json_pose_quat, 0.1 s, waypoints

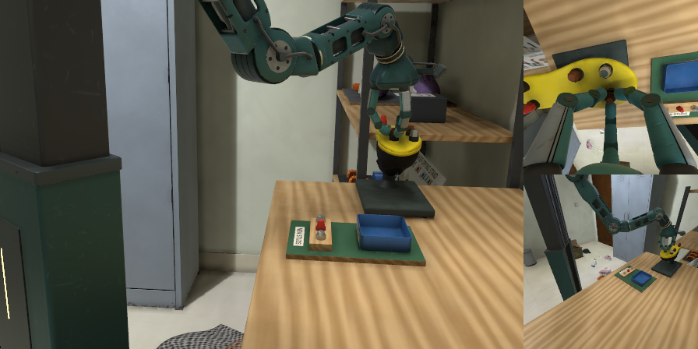R 618 -106 1007, 12 -2 -99, -99 3 -12, 15, tips 0 -16 152, 13 7 152, -14 8 152. Base. Camera -434 -690 1207, 71 66 -25, 68 -73 1
{"arm": {"position": [0.618, -0.106, 1.007], "rotation": [0.035, -0.693, 0.718, -0.050], "gripper": 0.015, "thumb": [0.000, -0.016, 0.152], "index": [0.013, 0.007, 0.152], "middle": [-0.014, 0.008, 0.152]}, "base": [0.000, 0.000, 0.000]}

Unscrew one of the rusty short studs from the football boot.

{"arm": {"rotation": [0.028, -0.771, 0.634, -0.052], "gripper": 0.000, "thumb": [0.000, -0.015, 0.152], "index": [0.011, 0.007, 0.152], "middle": [-0.011, 0.006, 0.151]}}
